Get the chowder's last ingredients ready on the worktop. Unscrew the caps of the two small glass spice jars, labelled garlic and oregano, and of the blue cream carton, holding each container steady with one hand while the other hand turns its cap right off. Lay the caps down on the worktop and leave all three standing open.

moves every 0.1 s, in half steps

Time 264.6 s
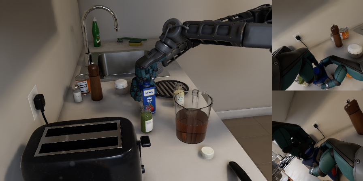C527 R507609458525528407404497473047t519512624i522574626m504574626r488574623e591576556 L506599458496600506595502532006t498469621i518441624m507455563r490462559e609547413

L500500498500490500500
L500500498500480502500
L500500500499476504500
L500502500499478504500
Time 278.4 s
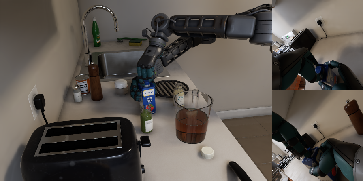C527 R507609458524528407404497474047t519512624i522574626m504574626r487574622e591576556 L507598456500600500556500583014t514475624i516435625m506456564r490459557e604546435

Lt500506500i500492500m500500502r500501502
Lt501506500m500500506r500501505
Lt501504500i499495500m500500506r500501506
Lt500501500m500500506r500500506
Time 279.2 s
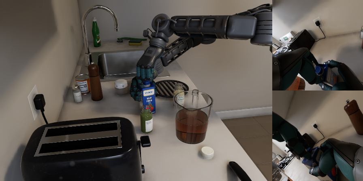C527 R507609458524528407404497474047t519512624i522574626m504574626r487574622e591576556 L507598457500600500563500578024t515480624i515426625m506457574r490460565e604546434

L502500498500584500500e524484403
L502500500500596502500
L502498502502600502500
L502498502502600500500e523520427
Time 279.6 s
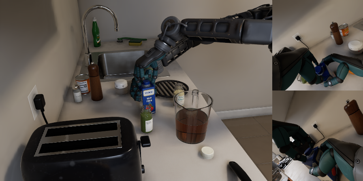C527 R507609458524528407404497474047t519512624i522574626m504574626r487574622e591576557 L507598457500600500598500521024t515480624i515426625m506457574r490460566e609545415

L500498500502598500500
L500500502502592502500
L500502500502588502500
L500500500500586500500
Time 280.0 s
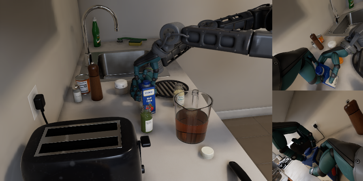C527 R507609458524528407404497474047t519512624i522574626m504574626r487574622e591576556 L507598457500600500591500459024t515480624i515426625m506457574r490460566e611552408

L500500500500584500500e482530531
L502502502502560502500
L502502500502528502500
hold
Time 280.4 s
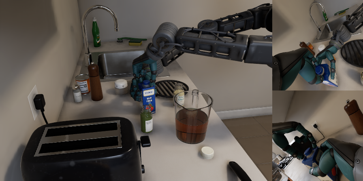C527 R507609458524528407404497474047t519512624i522574626m504574626r487574622e591576556 L507598457500600501572501430024t515480624i515426625m506457574r490460566e608557412

hold
L502500500
hold
Lt500495500i499504500
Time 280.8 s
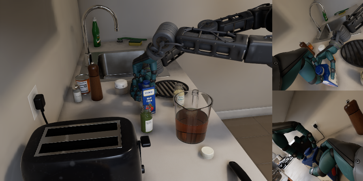C527 R507609458524528407404497474047t519512624i522574626m504574626r487574622e591576556 L507598457500600501572501431023t515480624i515426625m506457574r490460566e608557412

hold
L502500500t500495500i500504500
L502500500498498500500t500496500i500504500
Lt500496500i500504500
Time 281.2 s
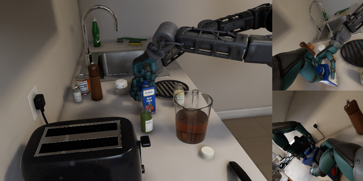C527 R507609458524528407404497474047t519512624i522574626m504574626r487574622e591576556 L507598457500600500572500431015t515474624i515431625m507457574r490460566e608556412

L500500500500498500500t500496500i500504500
L502500500500486500500t500501500i500505500
L502500500500456498500t500501500i500505500
L502500498500430498500t501495499i501503499
